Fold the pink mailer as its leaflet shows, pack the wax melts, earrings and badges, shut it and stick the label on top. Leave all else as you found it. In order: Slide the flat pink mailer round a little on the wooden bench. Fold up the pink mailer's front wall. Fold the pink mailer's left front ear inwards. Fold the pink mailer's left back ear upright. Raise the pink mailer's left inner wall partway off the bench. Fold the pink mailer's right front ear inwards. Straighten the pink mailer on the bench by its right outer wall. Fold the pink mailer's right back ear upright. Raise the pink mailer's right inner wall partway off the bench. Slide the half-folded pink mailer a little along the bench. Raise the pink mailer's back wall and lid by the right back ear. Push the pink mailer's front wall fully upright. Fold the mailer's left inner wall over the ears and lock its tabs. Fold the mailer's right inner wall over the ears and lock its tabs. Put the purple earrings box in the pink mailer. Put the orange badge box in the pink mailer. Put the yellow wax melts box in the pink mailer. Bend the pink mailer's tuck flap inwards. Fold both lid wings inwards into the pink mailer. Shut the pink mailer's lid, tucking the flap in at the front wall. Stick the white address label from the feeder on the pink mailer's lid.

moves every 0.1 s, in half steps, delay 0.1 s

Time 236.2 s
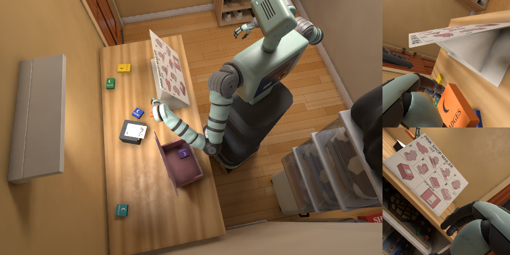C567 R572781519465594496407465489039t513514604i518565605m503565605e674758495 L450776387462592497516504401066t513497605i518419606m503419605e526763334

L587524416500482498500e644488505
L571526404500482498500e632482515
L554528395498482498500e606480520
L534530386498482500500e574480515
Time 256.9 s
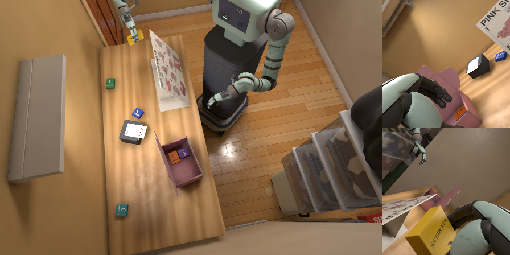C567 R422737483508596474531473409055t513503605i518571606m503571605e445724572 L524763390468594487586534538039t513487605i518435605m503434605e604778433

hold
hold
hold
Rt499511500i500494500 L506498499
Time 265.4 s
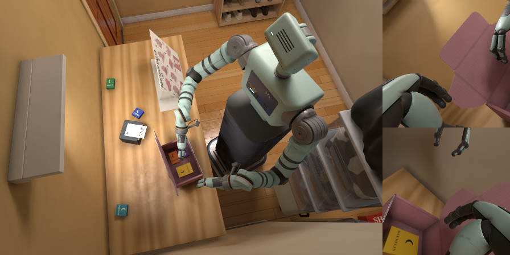C567 R482782339497596473480473406070t513498605i517580605m504581605e502765443 L509763290466594499594534505039t513487605i518435605m503434605e599778301

R499498516
hold
R501498498
hold
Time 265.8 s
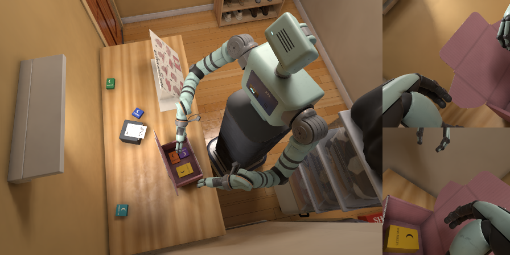C567 R481781342499596471473472408070t513498605i517580605m504581605e504766445 L509763290466594499594534505039t513487605i518435605m503434605e599778301

hold
R503498505
hold
hold
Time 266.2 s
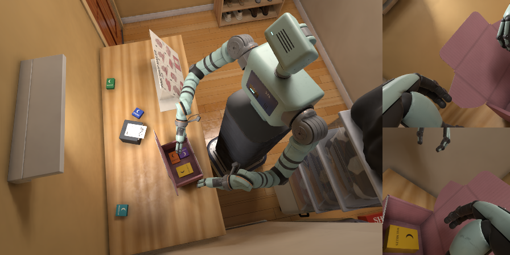C567 R481782342499596471473472408070t513498605i517580605m504581605e504766445 L509763290466594499594534505039t513487605i518435605m503434605e599778301

hold
R491486524493520488500t499505500i500494500m499494500 L475474530499492502500
R479474550484538475500t499511500i500488500m499488500 L447452562499482504500
R472470561481544472500t500511500i500487500m500488500 L436442575499480504500e416480515
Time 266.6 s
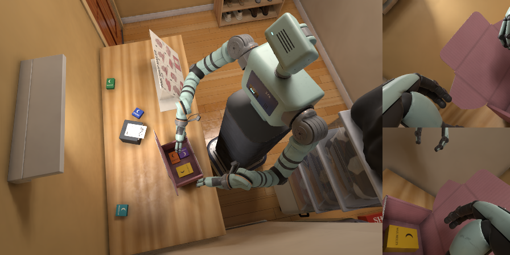C567 R480780346502594467461471413064t513501605i517577605m503577605e506768450 L505760294465594497593535509039t513487605i518435605m503434605e591777304

R472470561483546472500t500510500i500495500m500495500 L436442577499480504500e418468501
R474470559483546472500t500503500i500496500m500495500 L437444573498480506500e419458491
R477472556483544472500t500503500e541522522 L439446568498480506500e419446485
R477472552483544472500t500501500m500499500 L431454559499480504500e417436484
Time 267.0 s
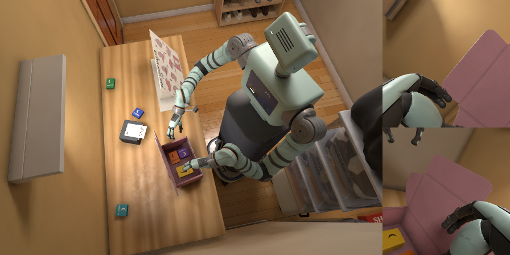C567 R474773359509587452428472436044t513511605i517567605m503568605e515772457 L490748310463592490589538523039t513487605i518435605m503434605e572768303

R471472548483546474500t500508499i500494500m500498500 L421462550499482504500e420428487
R460478543483546472500t500501500i500499500m500499500 L409480534501490504500e432428484
R449484531483546472500t500507499i500495499m500496499 L406500516t500497500i500502501m500503500e450440487
R442494512483546472500t500498500i500502500m501500500 L437522500t500495500i500504501m500505500e477472493
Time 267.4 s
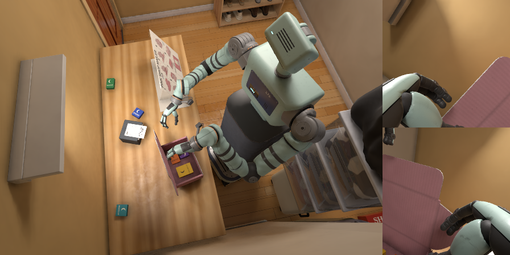C567 R467768368508579440408482464037t513515604i517563605m503566605e519774457 L473742319463592485586540532039t513487605i518435605m503434605e559756301

R441500495484542475500m500501500 L476534495t500495500i500505500m500505500e504500495
R442502485489532482500 L496540493t500497500i500502500m500501500e514510494
R446500484493520490500 L500536494t500492498i500505499m500503499e514510494
R469500491 L501522496500500500500t500495500i500505500m500505500e507506496
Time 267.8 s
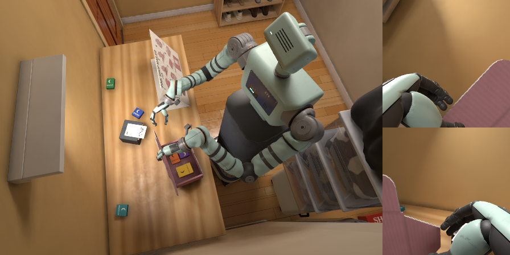C567 R451768368502570429400500496039t513514604i517565605m503566605e517775447 L464750319462591485585541532030t513482605i518439605m503439605e558754300

R490500497 L502508501t500496500i500505500
L501498502t500497500i500504500m500505500
Lt500496500i500505500m500505500
Li500505500m500505500
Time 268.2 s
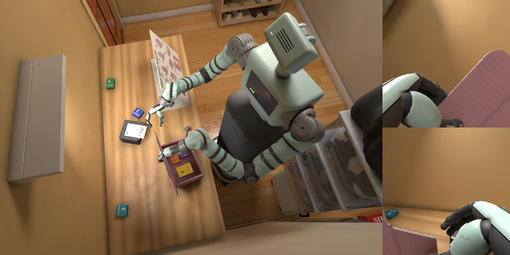C567 R448769367502569428400500498039t513513604i517565605m503566605e516775446 L464752319462592485586540532020t513477605i518445605m503444605e559754300

Lt500496500i500505500m500505500
Lt500496500i500506500m500505500
R502496499 Lt500496500i500506500m500505500
Lt499496500i500506500m500505500
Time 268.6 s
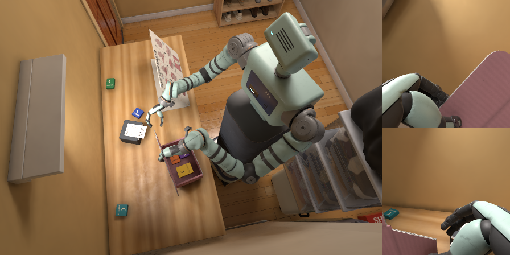C567 R449769367502570428400500498039t513513604i517565605m503566605e516775446 L464752319462592485586540532008t513471604i518451606m503451605e559754300

Lt499496500i500506500m500506500
Lt500495500m500505500
Lt501495498i500505498m500501499
Lt502488495i499509496m500502498
